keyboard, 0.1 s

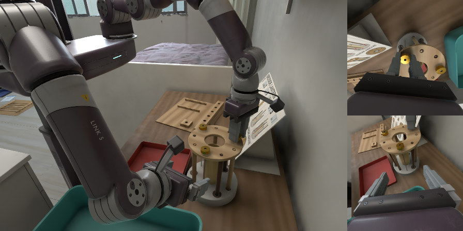R 14 372 333, 47 57 68, 82 1 -57, 94. L 179 367 481, 0 100 0, -80 0 -60, 26. Base. Camera 598, -2 52 86, 100 4 0

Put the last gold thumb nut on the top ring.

L> x26
